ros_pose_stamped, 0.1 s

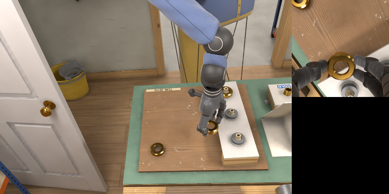R 765 -502 1017, 0 -1 -100, -51 86 -1, 51, tips 0 -37 176, 15 36 178, -15 37 178. Base. Camera 1328 -890 1880, -68 19 -71, 39 91 -13
pose: {position: {x: 0.7650, y: -0.5016, z: 1.0166}, orientation: {x: 0.265, y: -0.964, z: 0.004, w: 0.000}}
gripper: {position: 0.0506}
thumb: {thumb_x: 0.0000, thumb_y: -0.0368, thumb_z: 0.1764}
index: {index_x: 0.0152, index_y: 0.0357, index_z: 0.1780}
middle: {middle_x: -0.0152, middle_y: 0.0370, middle_z: 0.1778}
base: {forward: 0.0000, left: 0.0000, turn_left: 0.000}

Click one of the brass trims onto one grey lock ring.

pose: {position: {x: 0.7503, y: -0.4578, z: 1.0300}, orientation: {x: 0.189, y: -0.982, z: 0.002, w: 0.005}}
gripper: {position: 0.0359}
thumb: {thumb_x: 0.0000, thumb_y: -0.0299, thumb_z: 0.1750}
index: {index_x: 0.0152, index_y: 0.0311, index_z: 0.1769}
middle: {middle_x: -0.0152, middle_y: 0.0319, middle_z: 0.1768}
